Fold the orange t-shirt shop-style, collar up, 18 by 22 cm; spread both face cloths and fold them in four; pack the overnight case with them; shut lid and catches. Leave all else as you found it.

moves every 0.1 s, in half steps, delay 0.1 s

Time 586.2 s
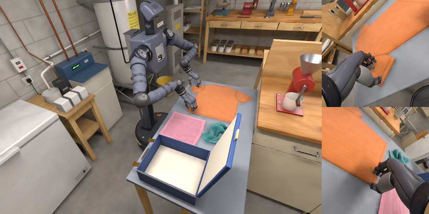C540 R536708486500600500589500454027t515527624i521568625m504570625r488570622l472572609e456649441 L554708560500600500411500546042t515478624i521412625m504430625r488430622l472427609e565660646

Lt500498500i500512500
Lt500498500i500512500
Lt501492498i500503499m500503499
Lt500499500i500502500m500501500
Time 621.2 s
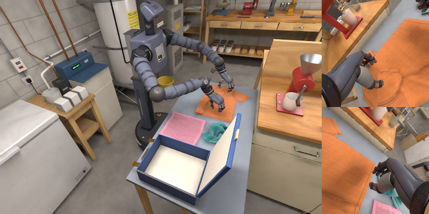C540 R577695465500600500589500454029t515525624i521569626m504569626r487569621l472571609e481642444 L609696523494600505427493568062t515490624i521414626m504413625r488415622l472413609e578645617

L500500500500500500500
hold
hold
L486504518500502500500
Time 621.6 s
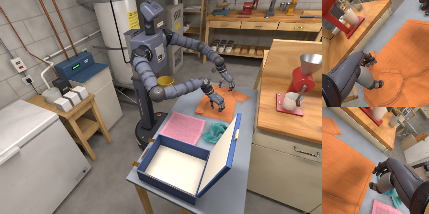C540 R577695465500600500589500454029t515525624i521569626m504569626r487569621l472571609e481642444 L609696522495600505426493567062t515491624i521415626m504414625r488414622l472412609e578645616

L472506535502504502500
L467508546502504504500
L467506544502506504500
L467508544
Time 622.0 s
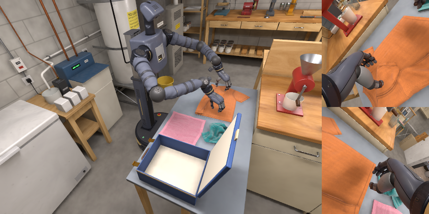C540 R577695465500600500589500454029t515525624i521569626m504569626r487569621l472571609e481642444 L603697530493600506428491569062t515491624i521415626m504414625r488414622l472412609e578646623

L467508542504504502500
L467508542504506504500
L467506542502506504500
L470508540502504504500e494494537
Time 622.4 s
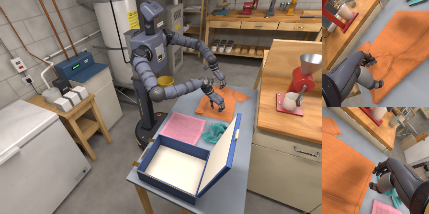C540 R577695465500600500589500454029t515525624i521569626m504569626r487569621l472571609e481642444 L596699539492599509431488571062t515491624i521415626m504414625r488414622l472412609e576646632

L474512535502504504500e493494531
L481514526
L486518518
L491520511
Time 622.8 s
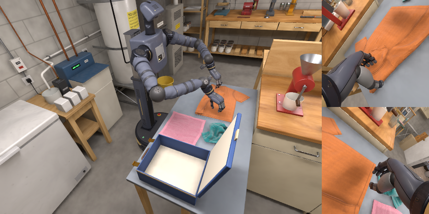C540 R577695465500600500589500454029t515525624i521569626m504569626r487569621l472571609e481642444 L591701546491599510433487573062t515491624i521415626m504414625r488414622l472412609e575646639

L493522509
L495522509
L497520506
L498518504
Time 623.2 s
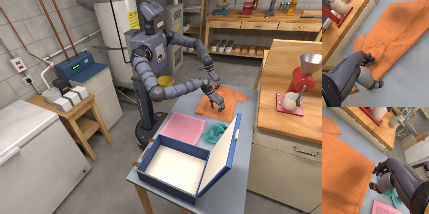C540 R577695465500600500589500454029t515525624i521569626m504569626r487569621l472571609e481642444 L590706548490599510433486573062t515491624i521415626m504414625r488414622l472412609e573648641

L498516502
L500512500
L500508500
L496504504
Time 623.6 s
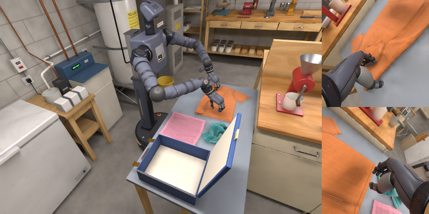C540 R577695465500600500589500454029t515525624i521569626m504569626r487569621l472571609e481642444 L589709548490599510433486573062t515491624i521415626m504414625r488414622l472412609e572649642

L493502509
L491500511
L489500511
L489500511
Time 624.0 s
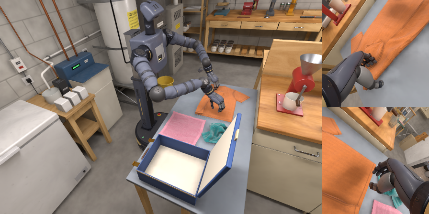C540 R577695465500600500589500454029t515525624i521569626m504569626r487569621l472571609e481642444 L588709550490599510433486573062t515491624i521415626m504414625r488414622l472412609e572649643

L491500511
L491500511
L491500511
L491500511
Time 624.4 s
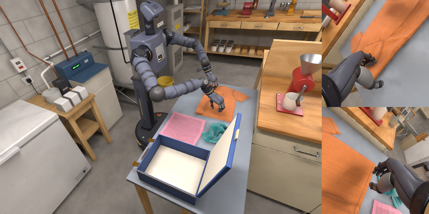C540 R577695465500600500589500454029t515525624i521569626m504569626r487569621l472571609e481642444 L586710552491599510433486573062t515491624i521415626m504414625r488414622l472412609e571649646

L491500511
L491500511
L491500511
L491500509
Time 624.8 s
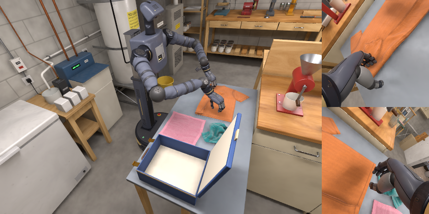C540 R577695465500600500589500454029t515525624i521569626m504569626r487569621l472571609e481642444 L584710554491599510433486573062t515491624i521415626m504414625r488414622l472412609e570649648

L491500509
L495500507
hold
hold
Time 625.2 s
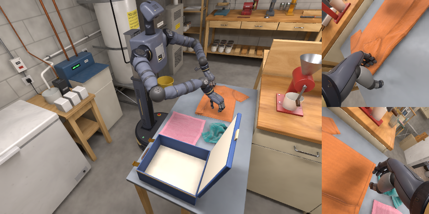C540 R577695465500600500589500454029t515525624i521569626m504569626r487569621l472571609e481642444 L583710556490599510433486573062t515491624i521415626m504414625r488414622l472412609e569649650

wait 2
L500498500
L498494502
L494494505
L491498505
L489500507
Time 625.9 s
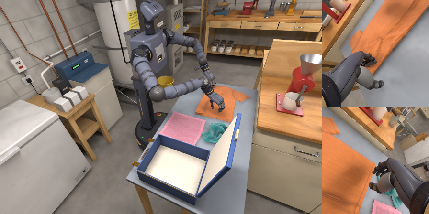C540 R577695465500600500589500454029t515525624i521569626m504569626r487569621l472571609e481642444 L582709557491599510433486573062t515491624i521415626m504414625r488414622l472412609e569648650

L489500507
L489500507
L489500507
L491500509
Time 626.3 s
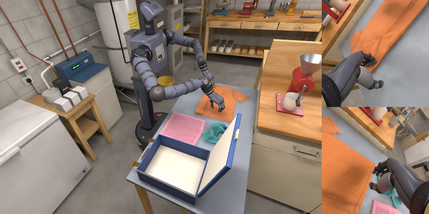C540 R577695465500600500589500454029t515525624i521569626m504569626r487569621l472571609e481642444 L580709558491599510433486573062t515491624i521415626m504414625r488414622l472412609e568648652

L491500509
L489500507
L489500507e500494504
hold
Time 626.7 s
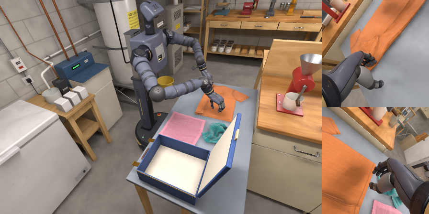C540 R577695465500600500589500454029t515525624i521569626m504569626r487569621l472571609e481642444 L577709560490599510433486573062t515491624i521415626m504414625r488414622l472412609e568648653

hold
hold
R506494497 L500488500t500499500r500503500l500502500
R509490495 L502474498500498498500r500504500l500503500
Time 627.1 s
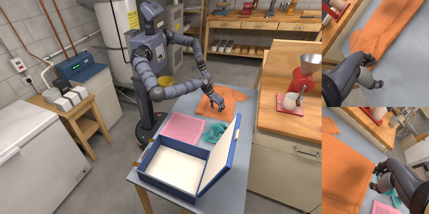C540 R577695465500600500589500454029t515525624i521569626m504569626r487569621l472571609e481642444 L577709560490599510433486573062t515491624i521415626m504414625r488414622l472412609e568647654

R511490495 L506468497498496496500t500494500i500503500m500501500r500506500l500505500
R511490495 L507470495t500498500i500502500m500503500r500501500l500500499
R513488492 L511470493498496498500t500494500i500503500m500502500r500503500l500503500
R513490492 L515470488498496498500t500499500m500503500r500499500l500499500
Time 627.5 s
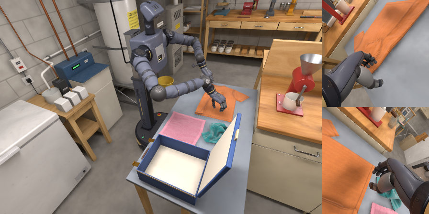C540 R580693464500600500589500454029t515525624i521569626m504569626r487569621l472571609e482642444 L578702559492599508431488571057t515488624i521417626m504416625r488418622l472416609e569646654

R511490495 L524472483498496498500t500495500i500503500m500501500
R511490495 L534472478498494498500t500501500m500503500r500501500l500501500
R511490495 L541474471498492498500t500495500i500502500m500501500r500501500l500501500
R511490495 L547474468498492496500t499500500i500502500m500503500r500503500l500502500
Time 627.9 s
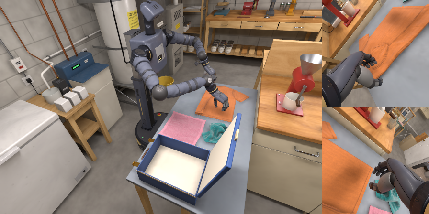C540 R583691463500600500589500454029t515525624i521569626m504569626r487569621l472571609e484641445 L584696555493600506428491569051t515485624i521420626m504418625r488419622l472417609e571644651

R513490492 L548474466498492496500t500496500i500502500m500501500l500501500
R513490492 L550474466498492498500t501491499i500505500m500503500r500503500l500503500e518488464
R511490495 L550476464498492498500t500499500i500501500m500501500
R511490495 L550474464498492496500t500494499i500505499m500503499r500503500l500503500
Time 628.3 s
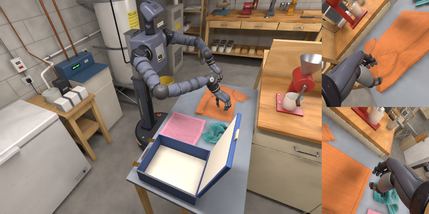C540 R585689461500600500589500454029t515525624i521569626m504569626r487569621l472571609e486640446 L595691548494600504424493564042t515479624i521423626m504421625r488422622l472420609e574643644

R511490495498500498500 L550476466498492496500t499504500i500501500m500503500
R511488495 L550476466498492496500t500501500i500502500m500504500r500503500l500503500
R511488495 L552476466498492496500t500499500m500500501
R511488495 L552480466498492498500t501492499i500504499m499500500r500502500l500502500
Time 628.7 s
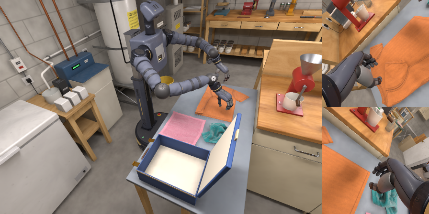C540 R588686460501600499589499454029t515525624i521569626m504569626r487569621l472571609e488639446 L606685540496600503420495560040t515480624i521425625m504424625r488425622l472423609e577642635

R511490493 L554484466498494498500t500499500i500502500m500501500
R513490492 L554488466500494496500t500494499i500505499m500504499r500502500l500502500e509488459
R513490494 L556490465500494496500t500502501i500499501m500501500e509486455
R511490495 L556490465498494496500t500495500i500502500m500501500r500502500
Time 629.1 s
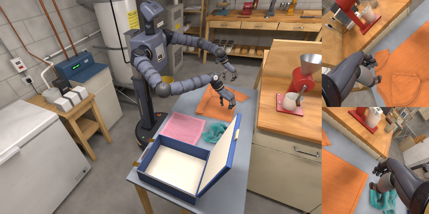C540 R591684459501600499589499454029t515525624i521569626m504569626r487569621l472571609e490638447 L618682533498600502417497556032t515475623i521429625m504426625r488427622l472425609e580640626

R511490495 L557492467498494498500t500503501i500499501m500502501
R511490495 L557494467498494498500t500498500i500502500m500501500r500501500l500502500
R511490495 L559494467500492496500t500503500i500501500m500503500r500501500
R511490495 L558494465500492496500t500501500m500501500r500502500
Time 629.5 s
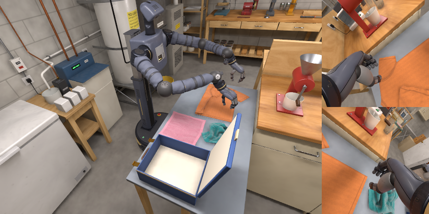C540 R593682458501600499589499454029t515525624i521569626m504569626r487569621l472571609e492637448 L631681526498600501415498552032t515475624i521429626m504427625r488428622l472426609e581638615

R511490495 L556494465498494496500i500501500m500503500r500501500
R511490495 L556494465498494496500i500501500m500503500r500502500l500502500
R511488495500500498500 L559494467498494496500t500496500i500502500m500501500
R511488495 L555494470498494496500t500501500i500501500
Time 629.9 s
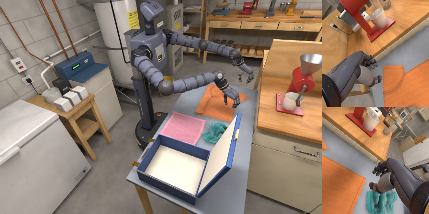C540 R596680456501600499589499454029t515525624i521569626m504569626r487569621l472571609e494636449 L643680518500600500412500548030t515476624i521430625m504431625r488430622l472428609e580635601

R507494495 L534494480t499500500m500501500
Lt500501500m500501500
hold
hold
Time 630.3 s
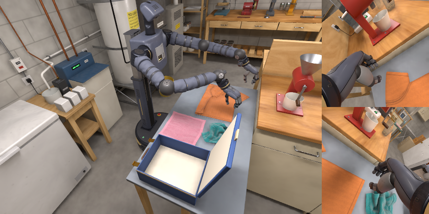C540 R597679455502600499589498454029t515525624i521569626m504569626r487569621l472571609e495635450 L649679515501600499411502546029t515475624i521431625m504431625r488431622l472429609e578632590

hold
hold
R500504500 L500504500
R500514500e500508498 L500516500e500510500
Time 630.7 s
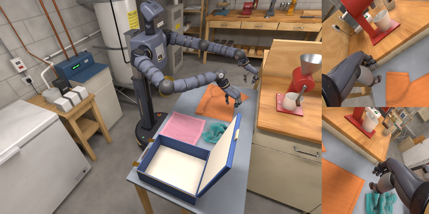C540 R597679456502600499589498454029t515525624i521569626m504569626r487569621l472571609e495635450 L649679515502600499411502546029t515475624i521431625m504431625r488431622l472429609e578632591

R500530502e500524498 L500532500e500526498
R500546500e500538500 L500546500e500540498
R500548500e500542500 L500546500e500540498
R500542500e500538500 L500540500e500538498
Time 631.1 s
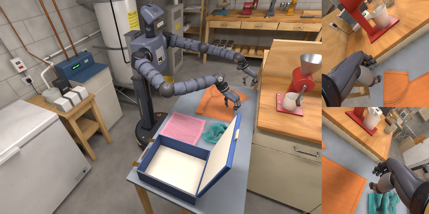C540 R597687456502600499589498454029t515525624i521569626m504569626r487569621l472571609e495640450 L649687515501600499411502546029t515475624i521431625m504431625r488431622l472429609e577637591

R500532500e500534500 L500532500e500534500
R498530500e500534500 L498532500e500534500
R500528500e500532500 L500530500e500530500
R500530500e500532500 L500530500e500530500
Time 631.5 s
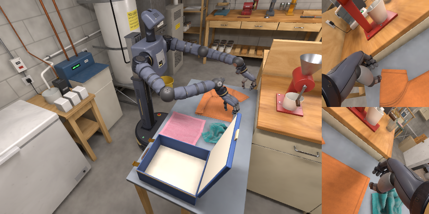C540 R597694456502600499589498454029t515525624i521569626m504569626r487569621l472571609e495648450 L649694515502600499411502546029t515475624i521431625m504431625r488431622l472429609e577645591

R500530500e500530500 L500530500e502530500
R498532500e500532498 L498530500e500532500
R500524500e500528498 L500522500e502528500
Re502518498 Le502518500
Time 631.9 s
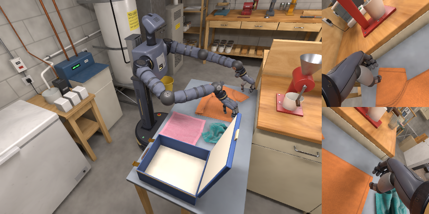C540 R597701456502600499589498454029t515525624i521569626m504569626r487569621l472571609e495656450 L649701515501600499411502546029t515475624i521431625m504431625r488431622l472429609e578653591

hold
hold
hold
hold
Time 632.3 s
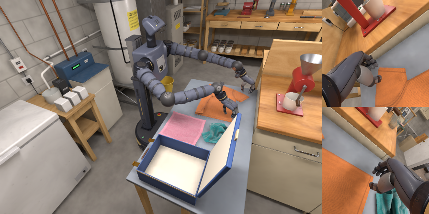C540 R597701456502600499589498454029t515525624i521569626m504569626r487569621l472571609e495657449 L649701515502600499411502546029t515475624i521431625m504431625r488431622l472429609e578654591

R502510500 L502512500
R504518498 L506520499
R504522498 L508522499
R504522498 L508522501500500498500
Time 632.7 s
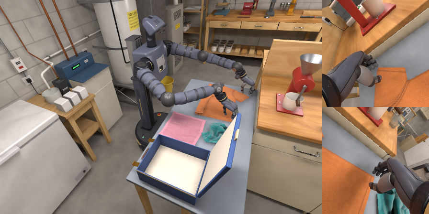C540 R598704455502600499589498454029t515525624i521569626m504569626r487569621l472571609e496657450 L650704515501600499411502546029t515475624i521431625m504431625r488431622l472429609e577655590

R506522497500500498500 L508522501
R506522497 L508522499
R506522497 L508520499
R504522496 L506520499
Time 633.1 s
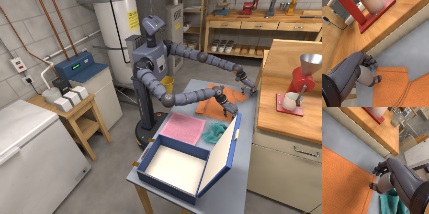C540 R599708455502600499589497454029t515525624i521569626m504569626r487569621l472571609e496660451 L652709515502600499411503546029t515475624i521431625m504431625r488431622l472429609e576656587

R502514500 L504516500
R500508500498500498500 L502510500500500498500
R500506500 L500506500
R500506500t500501500i500499500m500499500r500499500 L500506500r500502500l501502500
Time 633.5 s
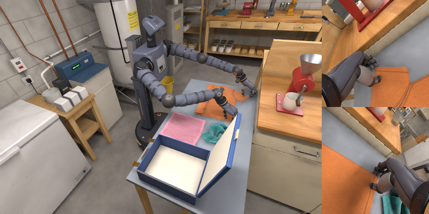C540 R599711454503600498589497455029t515525624i521569626m504569626r487569621l472571609e496661452 L653712514503600499411503546029t515475624i521431625m504431625r488431622l472429609e575657585

R500506500 L500506500t500495499i500503499m500501499r500506500l501506500
R498506500 Lt501493499i500504499m500502499
Rt500501500i500499500m500499500r500497500l500497500 L500506500
Rt500501500r500499500l500499500 L500504502
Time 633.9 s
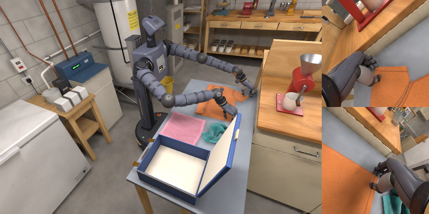C540 R599711455503600498589496455027t515526624i521568626m504568626r487568621l472571609e496662452 L652712514503600499411503546023t515471623i521434625m504432624r488436622l473434609e575657585

Rt500501500 L500504502i500501500m500501500r500501500l500501500
Li500501500m500501500
R500504500 Lt500498499r500501500l500501500
Ri500499500m500499500r500498500l500497500 L500504500t500498500i500501500m500502500r500501500l500501500
R498504500t500502500r500499500l500499500 Lt500498500i500501500l500501500
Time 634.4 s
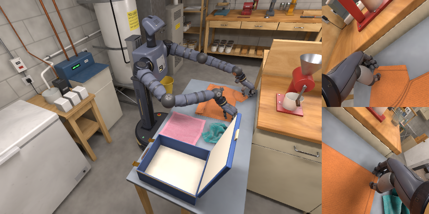C540 R599711455503600498589496455026t515526624i521567626m504567626r487567621l472570609e496662452 L652712515503600499411503546018t516468623i521436624m504434624r488438622l473436609e575658585

Lr500501500
Li500501500r500501500l500501500
Ri500499500m500499500r500498500l500498500 Li500501500m500501500r500502500l500502500
R500504500t500501500r500499500l500499500 L500504502t500499500
Rr500497500l500497500 Lt500498500i500501500
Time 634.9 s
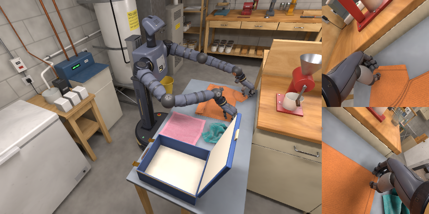C540 R599711455503600498589496455023t515528624i521566626m504566626r487565621l472568609e496662451 L652712515503600499411503546016t516467623i521437624m504436624r488439622l473437609e575658586

R498504500t501505499i500497499m500498499r500495500l500494500 L498504502i500502500m500501500
Rt501508498i500495499m500497499r500495500 Lt500498500
R498504500 Lm500501500r500501500l500501500
Rr500498500 L500502500t500498500i500501500m500501500
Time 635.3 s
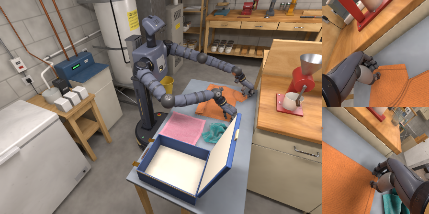C540 R598712455503600498589497455017t515531624i521563625m504564625r487561622l472563609e495662451 L652712515503600499411503546013t516465623i521439625m504437624r488440621l473438609e575658587

R500502500l500499500 L498502500i500501500m500502500r500502500
R498502502i500499500m500499500r500499500 Li500502500l500501500
Rt500501500r500499500l500499500 Lt500498500l500502500
Rt500501500 L500502502t500499500m500501500r500501500
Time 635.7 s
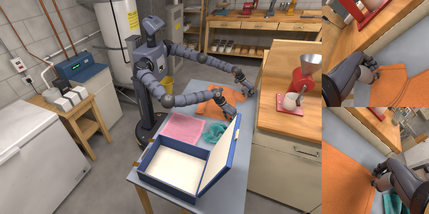C540 R598712455503600498589496455011t516536622i521560625m504562625r487559622l472561609e495662451 L651712515503600499411503546010t516464623i521440625m504438624r488442622l472439609e576658588

Ri500499500m500499500r500499500l500499500 Lt500501500r500501500
Rt500501500r500499500 Lt500501500r500502500l500501500
L500502500
R498502500i500499500m500499500r500499500l501499500 L498502500t500499500i500501500m500501500
